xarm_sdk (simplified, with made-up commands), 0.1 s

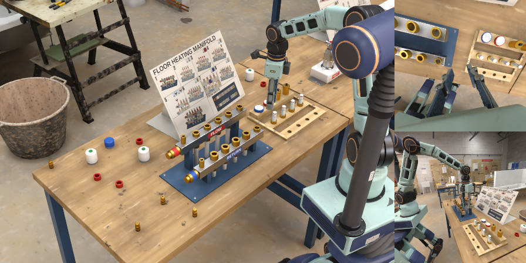R 505 11 178, -1 0 -100, 71 -71 -1, 41. Base. Camera -743 958 1253, 70 -36 -62, -46 -89 0
arm.set_servo_cartesian([505.2, 10.7, 177.9, -179.6, 0.0, 45.1])
arm.set_gripper_position(250)
base.move(0.0, 0.0, 0.0)

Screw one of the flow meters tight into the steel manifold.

arm.set_servo_cartesian([533.4, -21.8, 143.9, -180.6, -0.2, 55.1])
